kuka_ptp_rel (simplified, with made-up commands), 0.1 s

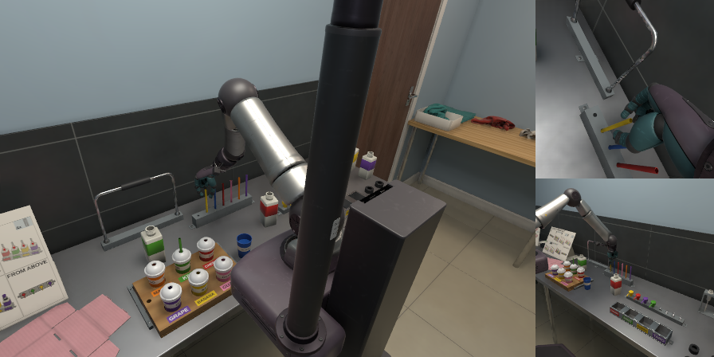R joints 3 61 -20 80 -98 -42 69, 655 -63 133, 0 0 -100, 82 58 0, 12, tips 15 28 125, 15 66 125, 6 44 74, -10 40 66, -22 39 59. Torso joints 816. Base. Camera -253 426 828, 64 -57 -52, -64 -77 5

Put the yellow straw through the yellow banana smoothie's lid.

GRIP(3.8)
